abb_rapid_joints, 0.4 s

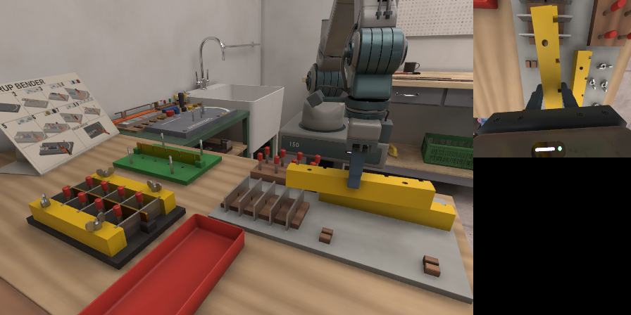R joints -25 28 -9 104 5 48 98, 533 150 123, 0 -1 -100, -100 -9 0, 35. Torso joints 505. Base. Camera 1043 167 371, -81 -43 -40, -46 89 -3
MoveAbsJ [-24.6,28.2,-8.8,104.0,5.1,48.2,98.2], vmax, fine, tool0;
g_MoveTo 34.7;
Set_torso [504.7];
Set_base [0.0,0.0,0.0];

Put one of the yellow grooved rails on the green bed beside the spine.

MoveAbsJ [-14.7,24.0,-11.1,109.2,5.7,47.2,86.7], vmax, fine, tool0;
g_MoveTo 0.0;
Set_base [0.1,0.0,0.0];
